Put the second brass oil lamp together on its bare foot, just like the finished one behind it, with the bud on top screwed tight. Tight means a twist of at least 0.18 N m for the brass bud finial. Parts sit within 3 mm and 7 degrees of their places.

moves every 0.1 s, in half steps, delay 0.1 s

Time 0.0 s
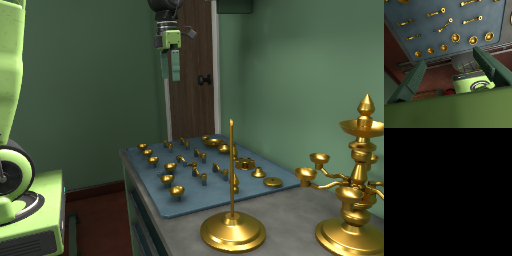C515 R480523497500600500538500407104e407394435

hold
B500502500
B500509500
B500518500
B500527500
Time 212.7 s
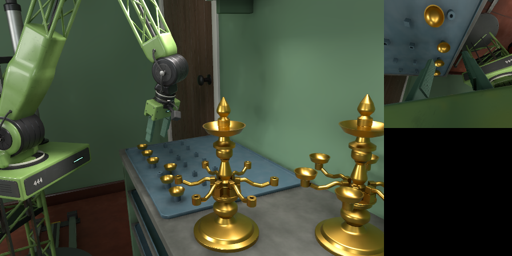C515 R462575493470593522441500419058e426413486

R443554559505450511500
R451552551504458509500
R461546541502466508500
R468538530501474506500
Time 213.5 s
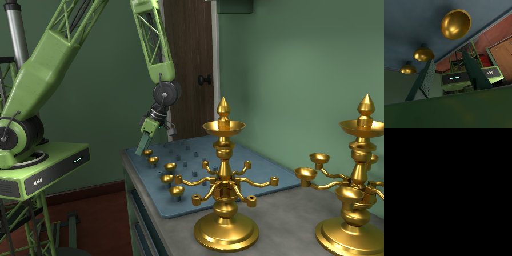C515 R446591510454588507485500401058e443424504

hold
R500500500
B500500501
B500500510
B500500527
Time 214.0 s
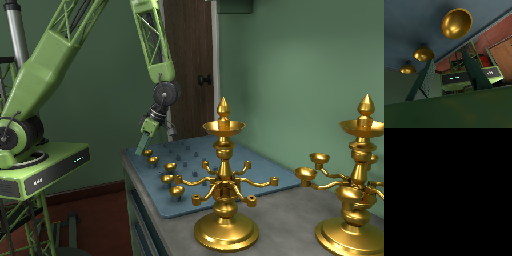C515 R446591510454588507485500401058e443424504

B500500544
B500500556
B500500561
B500500559
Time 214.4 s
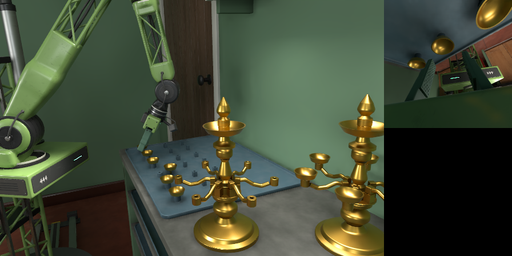C515 R444591524453588501497500400058e442424518

B500500551
B500500537
B500500518
hold
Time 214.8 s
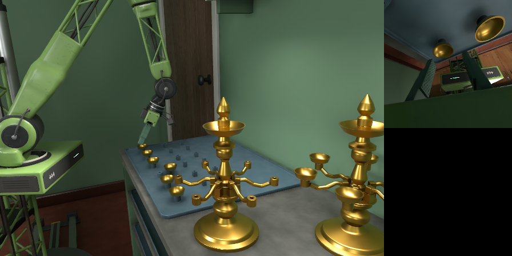C515 R440591542454588494512499401058e438424535

hold
hold
hold
R500512500
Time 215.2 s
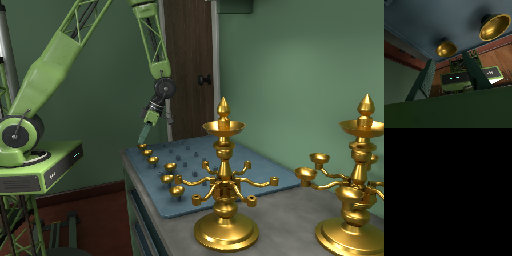C515 R440591542454588494513500401058e438424536

R500522500
R500528500
R500528498
R502522500
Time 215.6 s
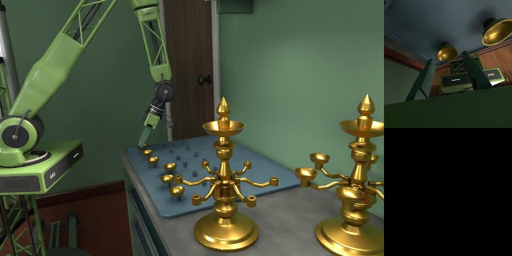C515 R439595542454588494513500401058e442427537

R500512500
hold
hold
R500500500500500500474
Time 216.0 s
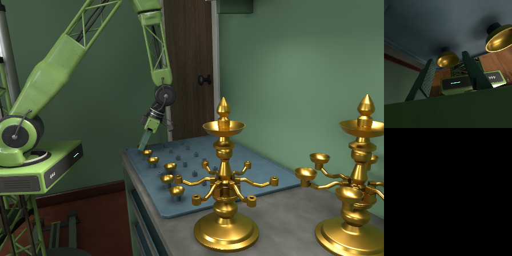C515 R439598542454588494513500401058e445429538

hold
hold
hold
hold
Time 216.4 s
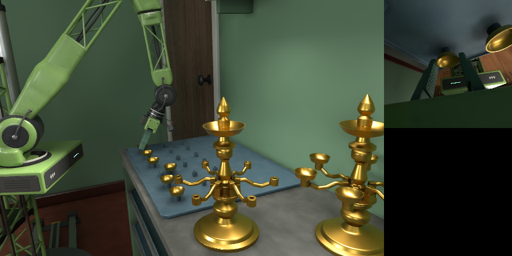C515 R439598542454588494513500401045e445429538

hold
hold
hold
R500488500
R502472500
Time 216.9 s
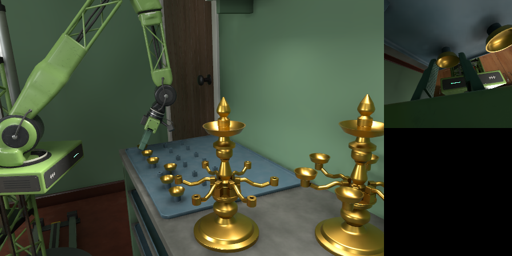C515 R439598542454588494513500401044e445429538

R503452495
R508440484
R521448458500498500500
R535466434500496500500
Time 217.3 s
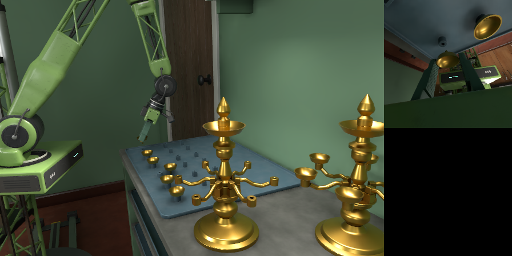C515 R440589541454589494513500401044e437422534

R545478417500494502500
R547478408498494500500
R551478405498494500500
R551476405498492500500
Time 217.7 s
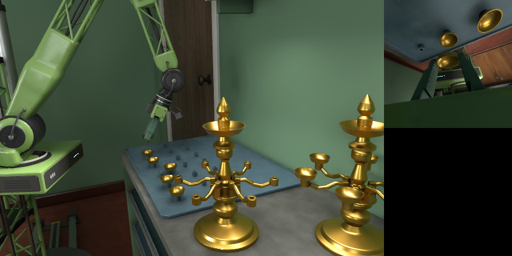C515 R451582521454588492517500401044e436419520

R551478405498492499500
R551478405498494499500
R551478405500494500500
R551478405500492500500
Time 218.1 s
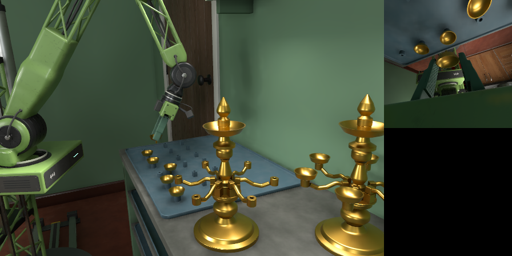C515 R462576500454588490521500402044e436418507

R551478405498492500500
R551478405498494500500
R553478405498494499500
R553476405498492499500
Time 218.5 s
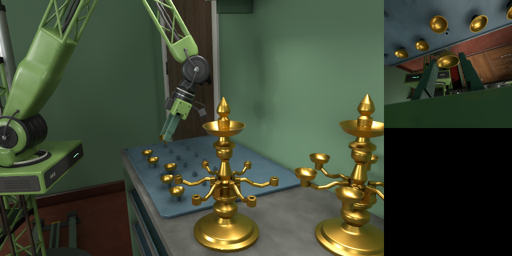C515 R473571479455588488526500403044e437419495

R551478405498492500500
R551480405500494500500
R553478405500494498500
R553476405498492499500
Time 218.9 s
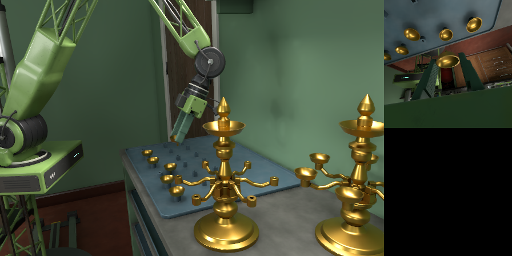C515 R484566458456589486530500405044e439421484

R551478405498492500500
R551480405498494500500
R549480408498494500500
R545482417500494500500
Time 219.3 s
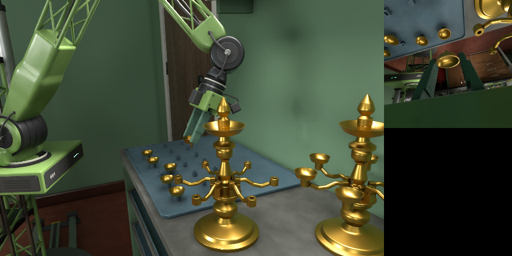C515 R495561438456588484535500406044e441425474

R537500433500494498500
R527516450
R514524474498498500500
R506522490
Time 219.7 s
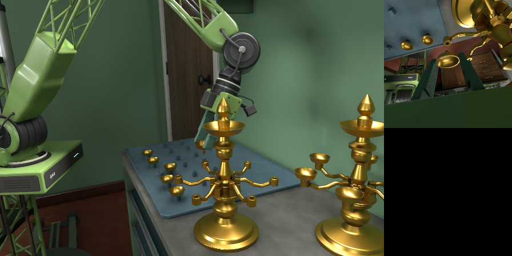C515 R502562424457589482537499407044e445430466

R502512500
hold
hold
hold
R500504500
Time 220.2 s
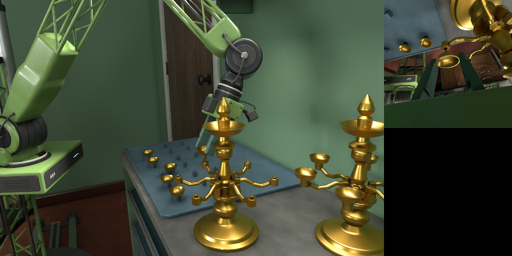C515 R502564424457588482538499407044e447432465

R498510500
R498514500
R500516500
R500518500
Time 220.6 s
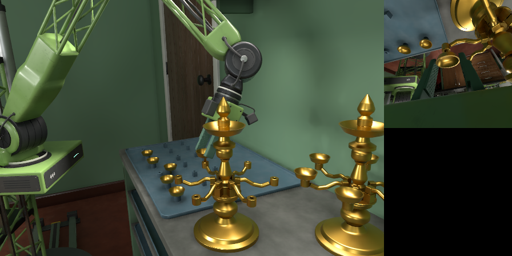C515 R502566424457588482538499407044e448433465

R500514500
R500506500
R500502500
hold
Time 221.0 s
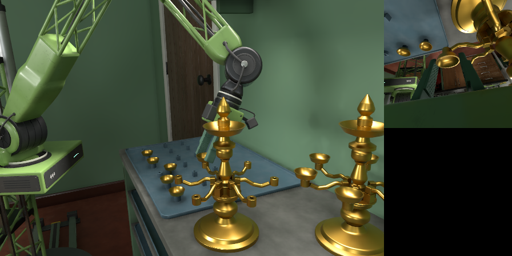C515 R502569424457588482538499407044e450434464

hold
R500500500502500500515
hold
hold
hold
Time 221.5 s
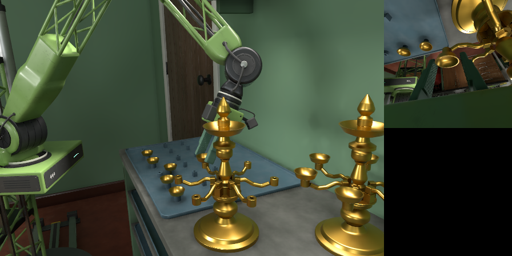C515 R502569424457589482538500407055e450434464

R500498502
R505490503
R509478504
R512470507
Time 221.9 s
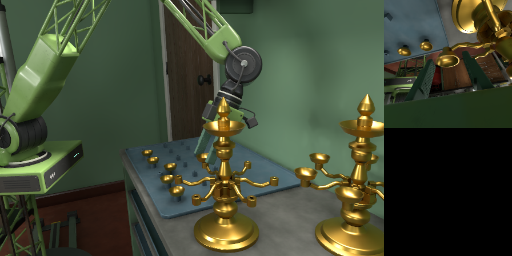C515 R502568424457589482538500407059e449434464

R510468516
R492472535500500498500
R472478554501500496500
R458482572501500496500
